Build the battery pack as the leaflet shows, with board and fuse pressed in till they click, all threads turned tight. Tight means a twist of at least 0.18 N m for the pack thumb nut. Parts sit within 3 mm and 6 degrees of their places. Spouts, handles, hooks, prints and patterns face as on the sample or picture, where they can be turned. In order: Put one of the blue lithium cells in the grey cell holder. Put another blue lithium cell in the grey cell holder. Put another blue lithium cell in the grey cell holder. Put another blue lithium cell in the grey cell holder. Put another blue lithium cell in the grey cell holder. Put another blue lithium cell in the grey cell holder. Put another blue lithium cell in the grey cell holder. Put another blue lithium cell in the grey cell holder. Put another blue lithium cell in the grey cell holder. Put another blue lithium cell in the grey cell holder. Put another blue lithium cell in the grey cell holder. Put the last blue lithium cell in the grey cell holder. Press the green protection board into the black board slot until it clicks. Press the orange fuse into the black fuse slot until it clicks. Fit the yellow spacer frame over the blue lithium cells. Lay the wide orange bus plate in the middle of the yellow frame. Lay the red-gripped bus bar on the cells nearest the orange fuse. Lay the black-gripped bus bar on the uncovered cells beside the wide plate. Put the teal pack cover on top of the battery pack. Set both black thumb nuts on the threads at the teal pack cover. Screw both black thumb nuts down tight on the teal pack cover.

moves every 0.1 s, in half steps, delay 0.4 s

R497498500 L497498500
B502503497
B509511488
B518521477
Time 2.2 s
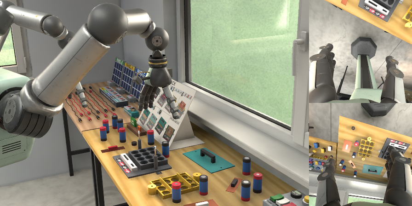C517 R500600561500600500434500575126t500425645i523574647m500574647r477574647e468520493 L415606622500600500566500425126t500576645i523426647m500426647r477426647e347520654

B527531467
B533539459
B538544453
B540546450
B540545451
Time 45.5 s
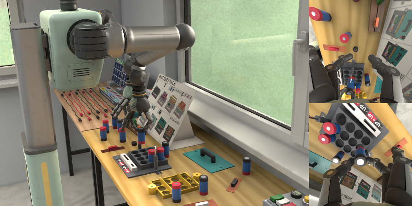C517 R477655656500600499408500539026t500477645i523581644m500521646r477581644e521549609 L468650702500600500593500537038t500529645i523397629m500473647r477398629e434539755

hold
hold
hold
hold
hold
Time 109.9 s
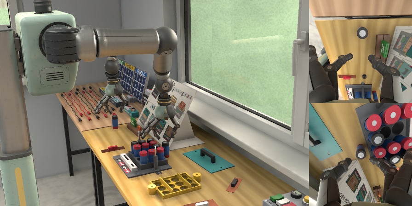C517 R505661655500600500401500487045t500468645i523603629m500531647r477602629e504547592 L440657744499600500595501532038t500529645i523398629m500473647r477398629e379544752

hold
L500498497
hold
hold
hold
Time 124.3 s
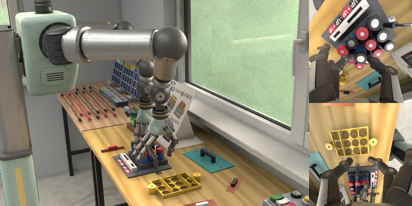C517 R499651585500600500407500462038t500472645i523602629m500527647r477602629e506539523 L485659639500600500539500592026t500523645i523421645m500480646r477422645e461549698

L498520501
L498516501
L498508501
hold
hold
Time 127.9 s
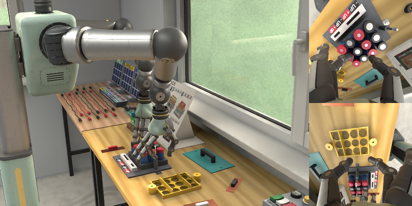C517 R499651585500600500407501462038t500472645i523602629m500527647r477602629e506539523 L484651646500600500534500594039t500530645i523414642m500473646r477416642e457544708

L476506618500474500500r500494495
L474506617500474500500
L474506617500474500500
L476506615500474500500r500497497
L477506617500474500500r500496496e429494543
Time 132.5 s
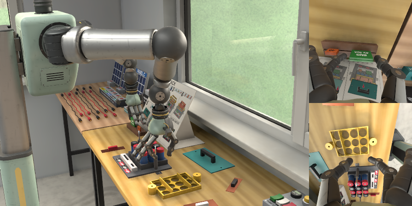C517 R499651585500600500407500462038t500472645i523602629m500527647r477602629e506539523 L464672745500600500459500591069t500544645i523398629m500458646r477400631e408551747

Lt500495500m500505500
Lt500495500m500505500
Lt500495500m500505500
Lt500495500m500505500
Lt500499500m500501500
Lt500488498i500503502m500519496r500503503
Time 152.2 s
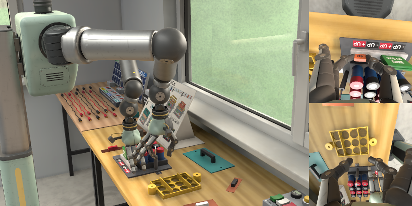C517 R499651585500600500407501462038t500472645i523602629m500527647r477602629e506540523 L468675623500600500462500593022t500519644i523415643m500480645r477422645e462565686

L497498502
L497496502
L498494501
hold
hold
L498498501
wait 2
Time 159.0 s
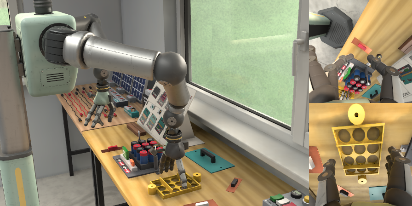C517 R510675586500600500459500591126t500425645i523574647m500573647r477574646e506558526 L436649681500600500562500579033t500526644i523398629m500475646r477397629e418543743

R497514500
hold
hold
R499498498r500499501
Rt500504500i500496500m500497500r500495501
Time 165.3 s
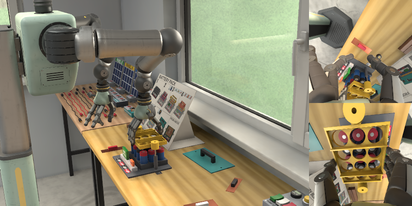C517 R483657643500600500407500462117t500431645i523565647m500566647r477566647e508547584 L436649681500600500562500579033t500526644i523398629m500475646r477397629e418543743

R500508497
R500510497
R498510497
R498510497
R498510497
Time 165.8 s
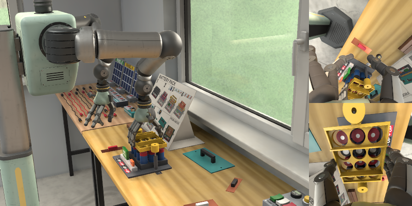C517 R483660643500600500407500462117t500431645i523565647m500566647r477566647e507549584 L436649681500600500562500579033t500526644i523398629m500475646r477397629e418543743

R499508496
R499508496
R500510497
R500510497
hold
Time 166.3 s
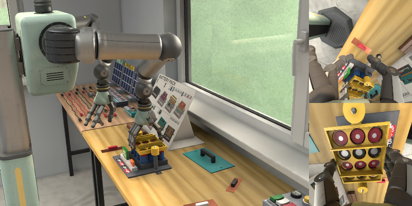C517 R483663643500600500407500462117t500431645i523565647m500566647r477566647e507552585 L436649681500600500562500579033t500526644i523398629m500475646r477397629e418543743

R498502497t500517503m500490502r500489502
hold
hold
Rt500516504i500495501m500491502r500495501
Rt500513504i500499501m500494502r500498501
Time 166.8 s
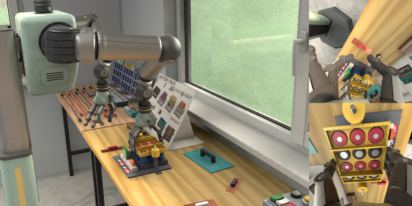C517 R483665643500600500408500462117t500430645i523565647m500565647r477565647e507553585 L436649681500600500562500579033t500526644i523398629m500475646r477397629e418543743

Rt500506503i500514497m500499501r500509498
Rt500498501i500523492m500505500r500523493
R498502497500502500500i500531485m500506500r500532485
Ri500522488m500506499r500523488
Rt500499500i500514491r500513491
Rt500497500i500506496m500502500r500508493
Rt500496499i500505496r500506495
hold
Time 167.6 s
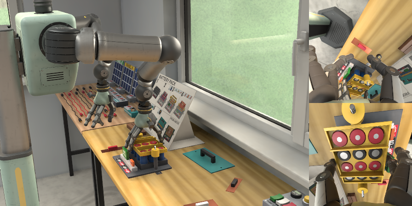C517 R483665643500600500407500463126t500428646i523594635m500572647r477594636e507553585 L436650681500600500562500579033t500526644i523398629m500475646r477397629e418543743

hold
R500484497
R500468497
R499464498e503474500
R499466498e503474500
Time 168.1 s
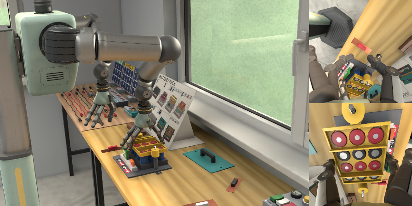C517 R483665643500600500407500463126t500424645i523602629m500575647r477602629e507553585 L436649681500600500562500579033t500526644i523398629m500475646r477397629e418543743

R498478497
hold
hold
hold
R501486494t500504500m500496500
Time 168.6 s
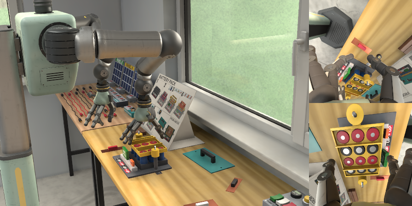C517 R483658643500600500407500463126t500424645i523602629m500574647r477603629e508548584 L436650681500600500562500579033t500526644i523398629m500475646r477397629e418543743

R505474486t500507500m500493500
R518476461t500510500m500490500
R531488433t500511500m500490500
R544506407500502500500t500510500m500489500
R553518393500504500500t500508500m500490500e515494399
R555522386t500506500m500490500
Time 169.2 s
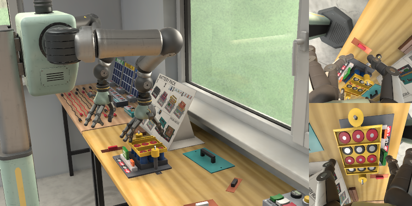C517 R484654641500600500407500463122t500429645i523602629m500569647r477603629e509545580 L436649681500600500562500579033t500526644i523398629m500475646r477397629e418543743

R554520387502502499500t500506499m500490499
R552522388500504500500t500506499m500490499
R554520387500504500500t500507500m500489500
R554520387t500508500m500489500e477514386
R555520386500504500500t500509500m500495500e470518394
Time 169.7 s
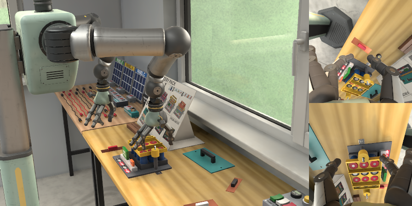C517 R498657614500600500406500465095t500441646i523602629m500553647r477603629e513543552 L436649681500600500562500579033t500526644i523398629m500475646r477397629e418542743

R554522384t500509500m500495500e464522402
R553520390500502500500t500509500m500496500e461516411
R552520388500504500500t500509500e463506427
R551520389t500497500m500498500e465504439
R548520399499504498500t500503500i500498502m500491499r500498502e467516452
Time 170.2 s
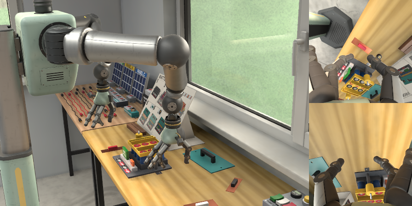C517 R513663584500600500405500468072t500451645i523602629m500540646r477603629e506547521 L436649681500600500562500579033t500526644i523398629m500475646r477397629e418543744

R542522411t500501500i500501500m500499500r500500501
R527522441t500504499m500501500
R513520472t500505500
R504512489t500504499i500499501m500494499
Rt500501500i500500499m500501500r500501499
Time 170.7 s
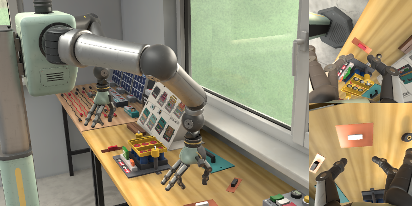C517 R528670554499600500404499471060t500456645i523602630m500534646r477602630e496550505 L436649681500600500562500579033t500526644i523398629m500475646r477397629e418543743

Rt500501500i500501499r500502498
Rt500501500
Ri500503497
R498498501
hold
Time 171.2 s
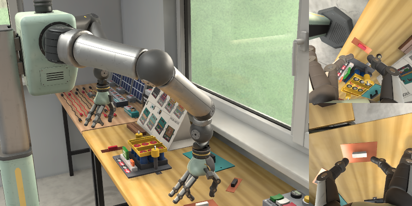C517 R531673548500600500404500471055t500461645i523601631m500533646r477601631e496551505 L436649681500600500562500579033t500526644i523398629m500475646r477397629e418543743

Ri500503497
hold
hold
R497498502
hold
R497498502
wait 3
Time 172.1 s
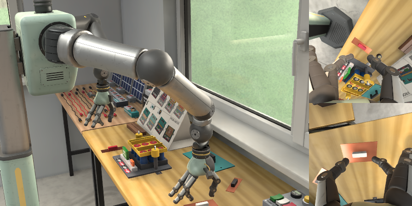C517 R531673548500600500404500471057t500462645i523600631m500536646r477601631e496551505 L436649681500600500562500579033t500526644i523398629m500475646r477397629e418543743

R500508500
R502518499
R502522499
R500524500503498500500
R500522500
R498518501500500500500
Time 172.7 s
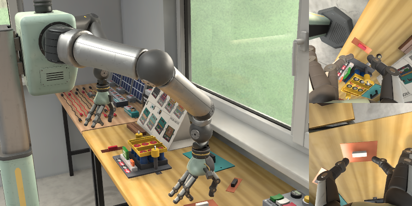C517 R531675548500600500404500471057t500462645i523600631m500536646r477601631e496552506 L436649681500600500562500579033t500526644i523398629m500475646r477397629e418543743

R497510500
hold
hold
Rt500502500i500502498m500498500r500502498 Lt500503501m500497501
R498498501t500505500m500495500 Lt500507501m500494501
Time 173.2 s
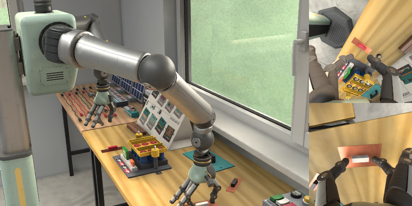C517 R532681548499600500405499470057t500462645i523600631m500536646r477601631e497555508 L436649681500600500562500579033t500526644i523398629m500475646r477397629e418543743

Lt500510500m500491500
Rt500505500i500503497m500495500 Lt500510500m500490500
Rt500505500m500495500
Rt500505500m500495500
Rt500505500m500495500
Rt500505500m500495500
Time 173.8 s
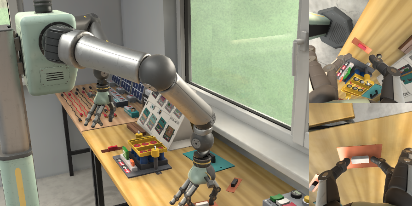C517 R532681548499600501405500470049t500466645i523599632m500532646r477600632e497555508 L436649681500600500562500579049t500534645i523398629m500468647r477397629e418543743

Rt500502499m500497499 Lt500501500
Rt500505499i500501499m500490498r500500499
Rt500509497i500498502m500484495r500497503
Rt500511497i500495504m500483495r500494505
R498496501t500512497i500494505m500483495r500494505 L498500501500502500500
R498484501i500494504r500494504 L502508499500514500500
R497468502i500495504r500495504 L508520497500528500500
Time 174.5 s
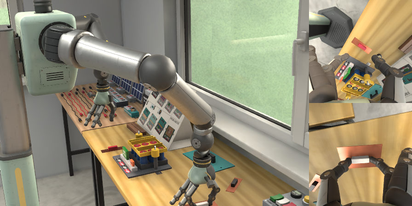C517 R532681548499600501405500470040t500470645i523598633m500527646r477599633e497555508 L436649681500600500562500579057t500538645i523398629m500464647r477397629e418543743

R491448517r500496502 L515538496499548498500
R478434537r500495503 L522558496499564498500
R465436568499498498500 L520576497502560499500e520554487
R453450593r500494503e526484533 L515582496502546499500e510566487
R446460606500496500500e534486550 L506566498499526498500
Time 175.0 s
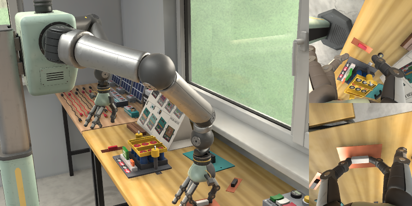C517 R531677549499600501405500470039t500470645i523589640m500527646r477591639e496553506 L438653681500600500573500568057t500538645i523397629m500464647r477397629e420546742

R445464609i500499501r500496502 L501544502499508498500
R443464608498498501500r500496502 L497520502
R443464608498498501500 L497504500
R444466607500496500500
R445466609r500497501
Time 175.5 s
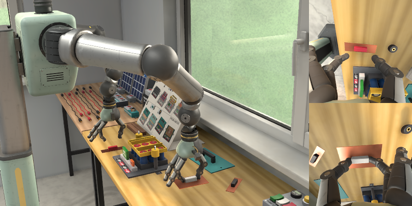C517 R520663571500600501405500468039t500470645i523590640m500527646r477583643e502548514 L442672680500600500594500533057t500538645i523397629m500464647r477397629e423559739

R445466609500498500500e528490605
R446466606500498500500
R444464607500496500500
R443464608e507478619
R444464607500498500500e499466625
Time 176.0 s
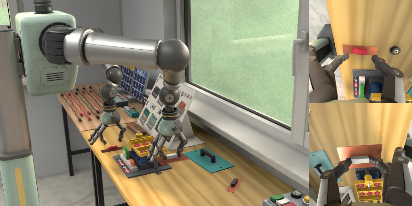C517 R505654601500600500406500466039t500470645i523587641m500527646r477579645e511548539 L442673680500600500594500534057t500538645i523397629m500464647r477397629e423559739

R446470603500496500500e490476617
R454490584
R465512563
R480534536
R489546519503498500500
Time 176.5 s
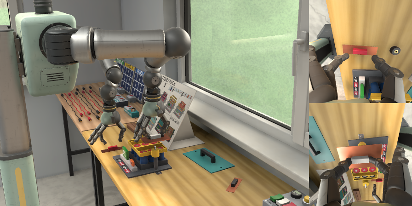C517 R490645630500600499407500464039t500470645i523587641m500527646r477578645e511542571 L442673680500600500594500534057t500538645i523397629m500464647r477397629e423559739

R494544505
R499534498
R500516497
hold
hold
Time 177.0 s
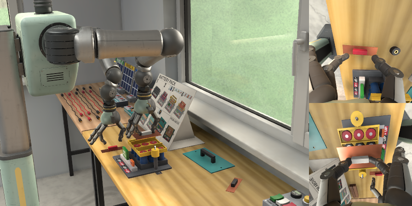C517 R483653643500600500407500462039t500470645i523587641m500527646r477578645e508549582 L442673680500600500594500534057t500538645i523397629m500464647r477397629e423559739

hold
R499498498
hold
hold
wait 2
R499498496 L498498497
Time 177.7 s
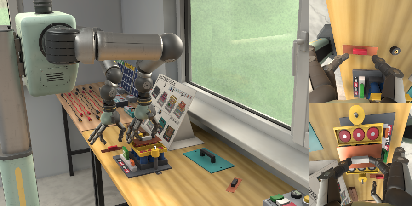C517 R483656643500600500408500462039t500470645i523587641m500527646r477578645e508551582 L442673680500600500594500534057t500538645i523397629m500464647r477397629e423559739

hold
R499498496 L499498496
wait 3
R499506498 L498510497
R497514500 L498520497501500502500
R497518500 L498524497
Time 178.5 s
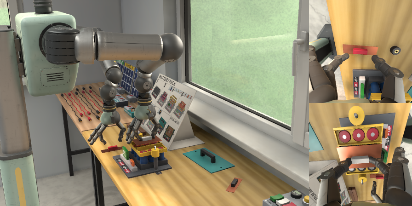C517 R483656643500600500408500462039t500470645i523587641m500527646r477578645e508551582 L442673680500600500594500534057t500538645i523397629m500464647r477397629e423560739

R499516498 L499524498
R499514498 L499524498
R498512497 L499520498
R498506497
hold
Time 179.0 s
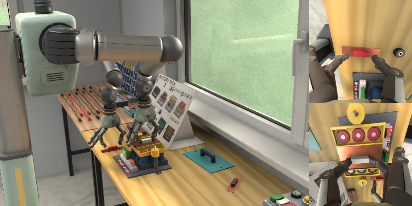C517 R483660643500600500407500462039t500470645i523587641m500527646r477578645e508553583 L442678679499600500594501534057t500538645i523397629m500464647r477397629e424563738

hold
Rt500508498m500488497 Lt500498500m500502500
Rt500503499m500496499 Lt500495500m500505500
Rt500499500i500501500m500501500 L499500498
Lt500495500m500505500
Rt500499500 Lt500495500m500505500
Rt500499500m500501500 Lt500495500m500505500
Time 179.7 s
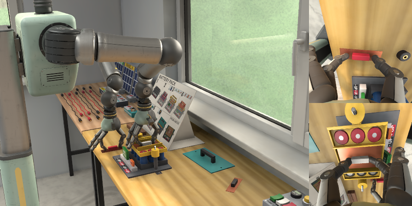C517 R483662643500600500408500462040t500470645i523587641m500527646r477578645e507555583 L441681679499600500594501534055t500537645i523397629m500464647r477397629e424565737

R499500498t500497500i500499501m500503500 Lt500495500m500505500
Rt500496500i500500501m500504500 Lt500495500m500505500
Rt500497500i500499501m500503500 Lt500495500m500505500
Rt500499500 Lt500498500m500502500
Lt500494498i500502502m500509498r500503502
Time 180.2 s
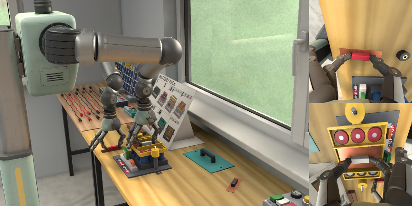C517 R483662643500600500408500462044t500468645i523588641m500529646r477578645e507555583 L442681679500600500594500534044t500532645i523397629m500470647r477397629e424565737

Lt500490497i500505504m500515496r500506505
R499496498 L499500498t500488497i500506505m500517495r500506505
R499484498 L499490498t500488497i500506505m500517495r500506505
R498470494i500506496m500501500r500509495 L499476498i500506505r500506505
R496460475i500510493r500514492 L499448498i500507505r500507505
R493458449i500508494r500514492e515468458 L498424497i500507504r500507504
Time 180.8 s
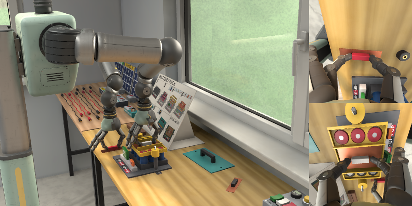C517 R483662643500600500408500462049t500466645i523587641m500532646r477578645e507555583 L442681680500600500594500534039t500529645i523401632m500473646r477402633e424565737

R490468416i500510492r500516490e518470435 L501410494i500507504r500507504
R485482390i500508493r500512491 L506406488i500507504r500507504
R484492378r500509493 L525414470i500506504r500507504e537444486
R485496377499500498500 L546432449i500506503r500507504e566456464
R485498377i500502498 L566458428501498502500i500506503r500507503e587478439
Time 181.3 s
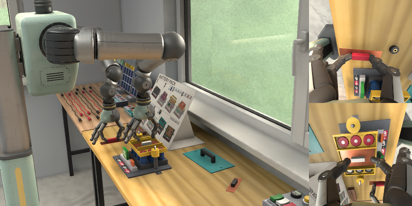C517 R482653633500600500407500462049t500466645i523596635m500533646r477593637e511548574 L442666680500600500594500534039t500529645i523411639m500473646r477412640e423556740

R483498381r500503498 L579478413i500506503e597492419
R484496388 L584486406500498500500e591498411
R485494400r500504496 L586488405e579500410
R489496427 L584488406499496498500e570498407
R492498458r500502498 L581488412
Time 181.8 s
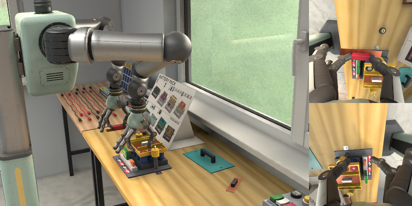C517 R478651600501600500407501462049t500466645i523602629m500533646r477599633e512546544 L456651665499600500594501535039t500529645i523419643m500473646r477421645e441547728

R495498484 L580492417
R498498497 L572498423499498498500
L556512441
L536526459
L516534482
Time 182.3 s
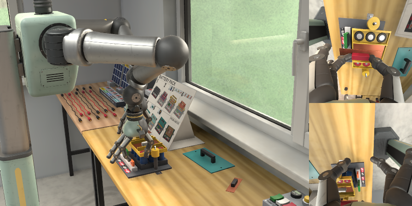C517 R476651583500600500407501462050t500466645i523602629m500533646r477603629e507545526 L480648640499600500593501537039t500529645i523422645m500473646r477422645e459546703

L505530496
L498518501
hold
hold
hold
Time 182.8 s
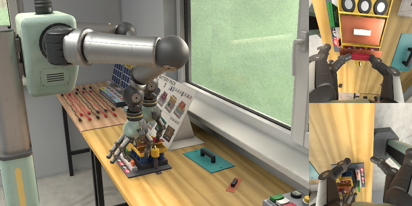C517 R476651583500600500407500462050t500466645i523602629m500533646r477603629e507545526 L489655630499600500593500538039t500529645i523422645m500473646r477422645e464551691

hold
hold
hold
hold
L497498502
R495500504 L495498504
